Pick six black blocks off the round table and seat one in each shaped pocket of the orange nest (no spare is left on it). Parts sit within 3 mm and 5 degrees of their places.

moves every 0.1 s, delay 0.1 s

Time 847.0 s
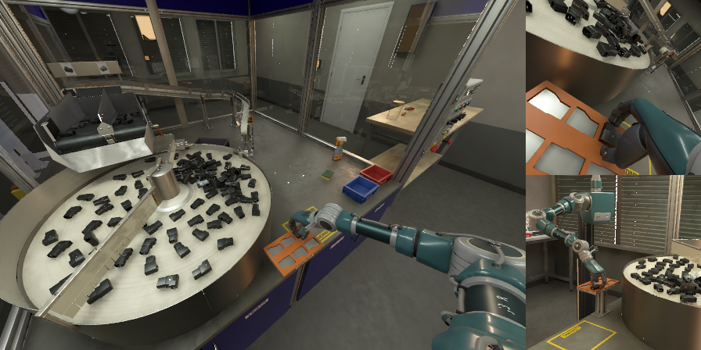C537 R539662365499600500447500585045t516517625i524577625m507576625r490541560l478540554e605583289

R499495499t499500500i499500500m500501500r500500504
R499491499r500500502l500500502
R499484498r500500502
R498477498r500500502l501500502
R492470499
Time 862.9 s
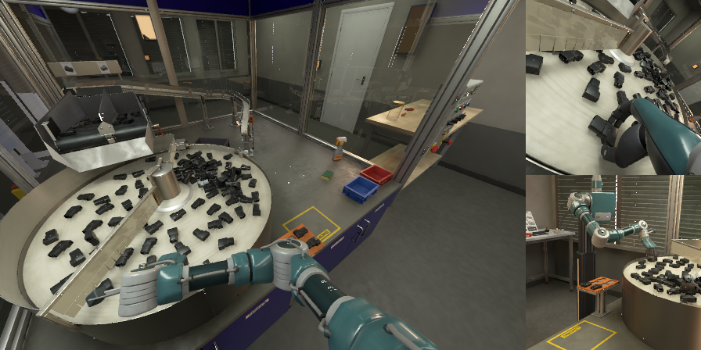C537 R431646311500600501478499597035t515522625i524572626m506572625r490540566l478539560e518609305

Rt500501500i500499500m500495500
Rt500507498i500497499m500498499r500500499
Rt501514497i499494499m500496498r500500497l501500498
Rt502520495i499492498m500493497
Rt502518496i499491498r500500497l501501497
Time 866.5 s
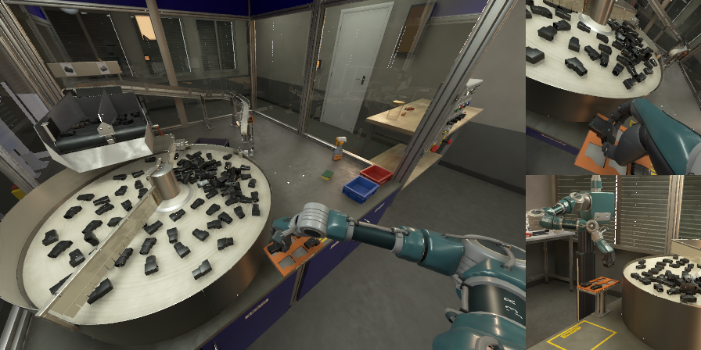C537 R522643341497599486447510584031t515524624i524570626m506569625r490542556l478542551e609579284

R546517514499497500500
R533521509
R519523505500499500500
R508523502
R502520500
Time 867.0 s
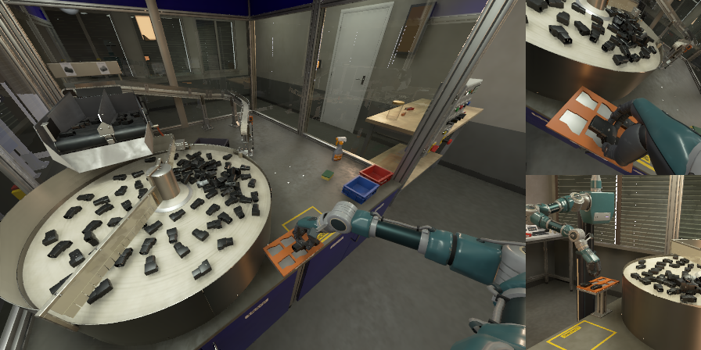C537 R540654346497599484443511582031t515524624i524570626m506569625r490542556l478542551e612577280

R499514499
R498508498
hold
hold
R500499499
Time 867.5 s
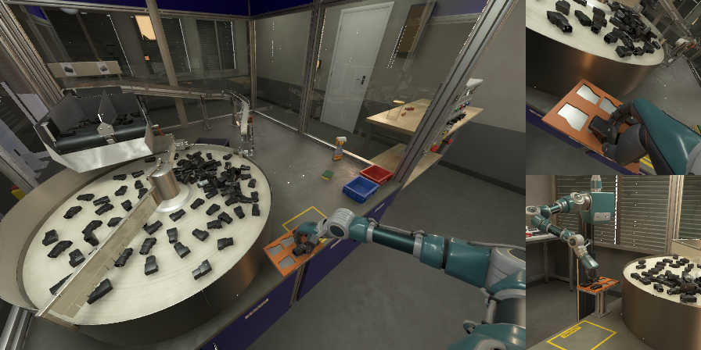C537 R541659346497599484443511582031t515524624i524570626m506569625r490542556l478542551e611579280

hold
hold
R498502499
R498504499
R498505499501500499500
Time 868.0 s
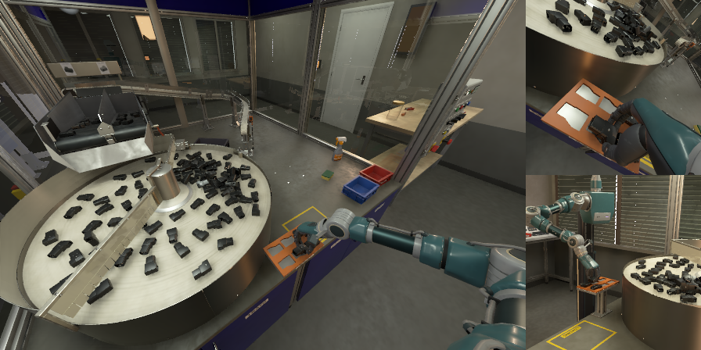C537 R540660347497599484443511582031t515524624i524570626m506569625r490542556l478542551e611579281

R499504499
R499503500502500500500
R500502501503501500500
R500502499508501499500
R499502496512500498500t502514497i499493498m499494498r500501499
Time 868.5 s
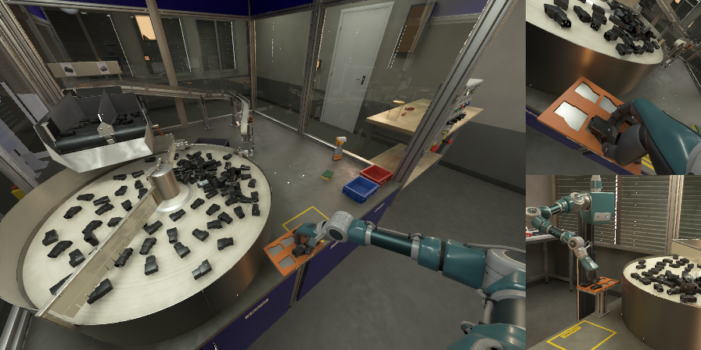C537 R541662347498599490444507583031t515524624i524570626m506569625r490542556l478542551e611580280

R499501495509500499500t501505499i500498499m500498499r500501500
Rt500499500i500501500m500501500r500499500
Ri500501500m500501500r500499500
Rt500498500i500502500m500502500
R499499498t500498500i500502500m500502500
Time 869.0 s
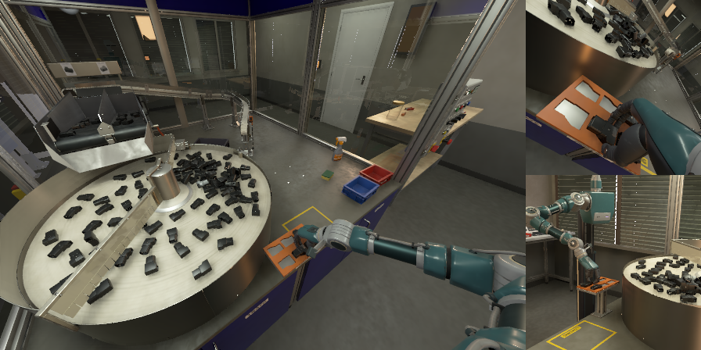C537 R541662347499600498444501583036t515522625i524572625m506572625r490542556l478542551e612580278

Rt500494500i500505500m500506500r500500502l500499501
Ri500505500r500500504l500500503
Rr500499507l500499504
Rt500499500
Rr499500503l501497504
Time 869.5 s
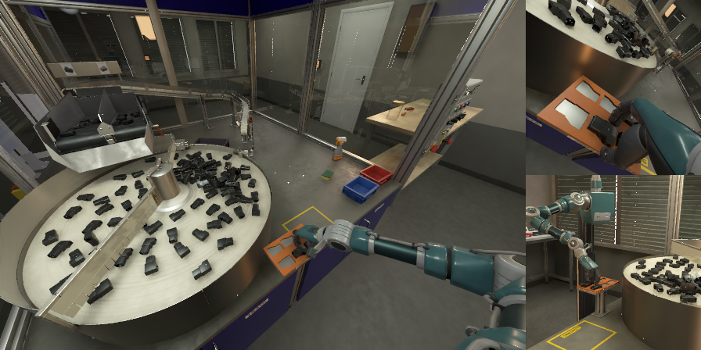C537 R541662347499600498444501583046t515516625i524578625m506577625r491541563l478541555e612580278

Rr499500502l501498503
R498499499r500500502l501499503
hold
Rr500500501
Rl500500501
hold
R499498498
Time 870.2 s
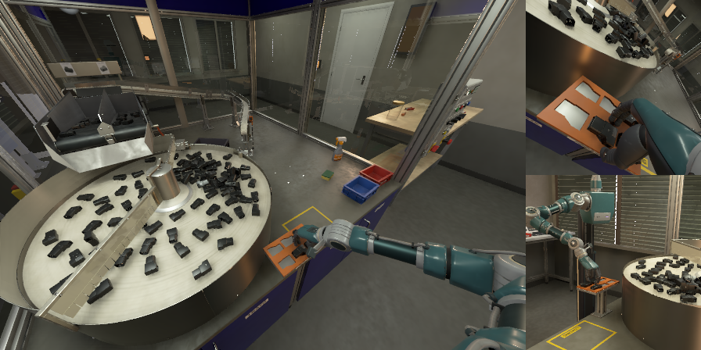C537 R540662347498600498444501583046t515516625i524578625m506577625r490541566l479539560e612580278

R499495498
R499489499
R500482499
R497477501
R491475505500501500500e500491505
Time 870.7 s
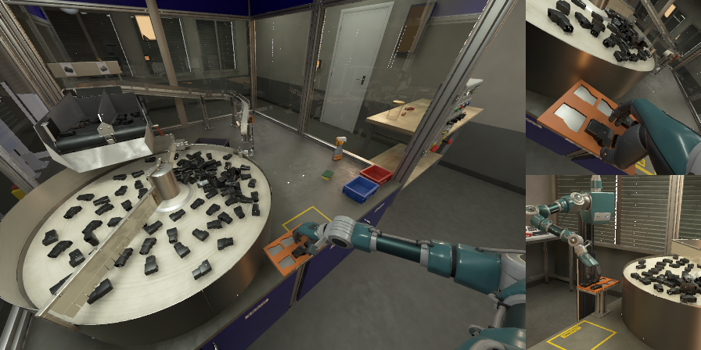C537 R540656347499600498444501583046t515516625i524578625m506577625r490541566l479539560e613577278

R480474514500505500500e492502514
R469473525501511500500e483514523
R460475533501516499500e472524533
R455477538500520499500e461526541
R452479540500522499500e452525544
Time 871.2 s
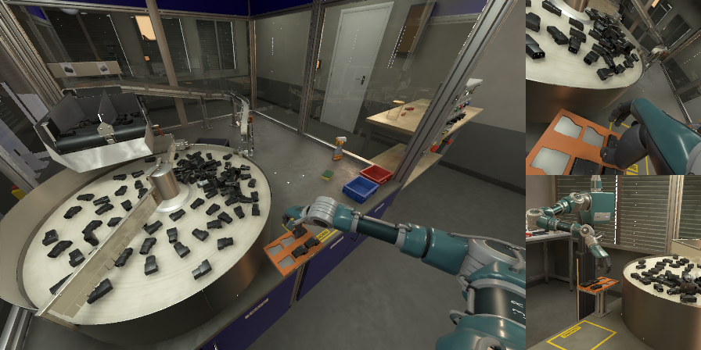C537 R524643361498600499463501593046t515516625i524578625m506577625r490541566l479539560e602584291

R451482541501522499500e444522544
R450485542501522499500e437517543
R450489542501522499500e432511540
R449494542501522499500e427506535
R449498542501522499500e421501530
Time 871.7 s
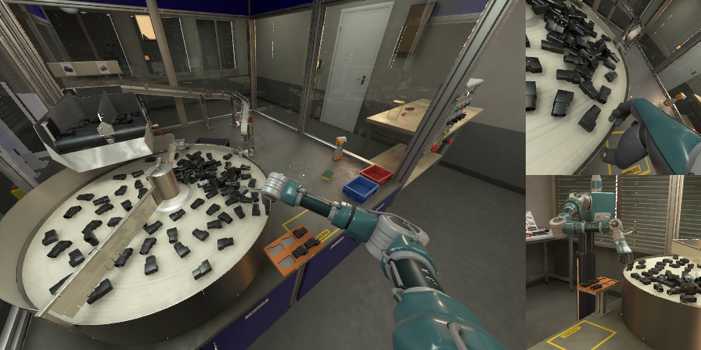C537 R499636383499600499502501600046t515516625i524578625m506577625r490541566l479539560e570592312

R453501540501520499500
R459503535501515499500
R468504527501510499500
R478504519
R486503512
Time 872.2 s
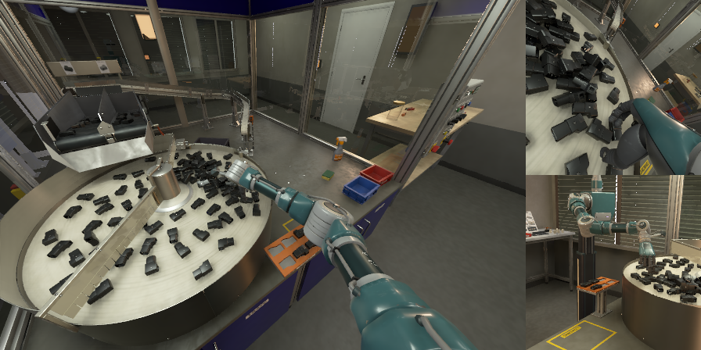C537 R480637399500600499525501597046t515516625i524578625m506577625r490541566l479539560e538589319

R493502506
R496501503501500500500
hold
hold
R499499498
